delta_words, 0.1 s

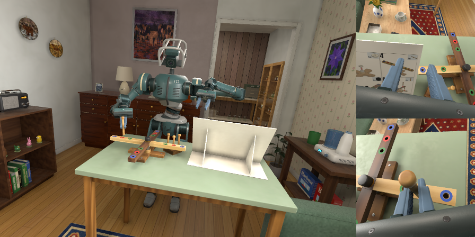R -302 333 1029, 20 68 -70, -98 7 -21, 11. L 150 172 1014, -30 64 -70, -92 0 40, 42. Base. Camera 1264, 2 24 97, 100 -9 0

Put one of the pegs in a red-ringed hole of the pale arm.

R left 9 down 4 near 9 tipaway 0 close 11 L right 0 B500500500
